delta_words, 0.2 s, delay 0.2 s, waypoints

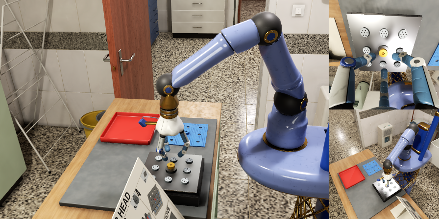R -11 695 967, 0 100 -1, 62 1 78, 44, tips 0 -30 146, 26 15 147, -26 15 147. Base. Camera 841, -2 48 88, 100 5 0

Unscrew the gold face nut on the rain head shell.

R right 1 down 7 near 2 cw 5 open 1t500500500i501501500m500500500 B501500499
